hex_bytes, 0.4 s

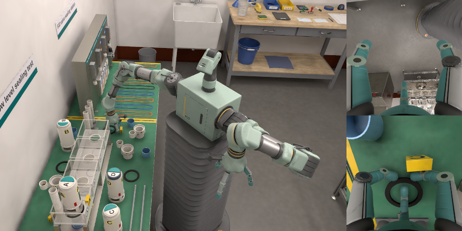R -331 1445 1602, 14 99 0, -50 7 -87, 30, tips 0 -23 132, 20 11 132, -19 11 132. L 253 921 757, 0 100 0, -43 0 90, 142, tips 0 82 147, 71 -41 147, -71 -41 147. Base. Camera 1447, 3 63 78, 100 -5 0

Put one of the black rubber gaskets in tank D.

800800800800800800DA08008498047CA7E47FE8307E38037FC8007FF800800800000800800800800800800800800800800800800
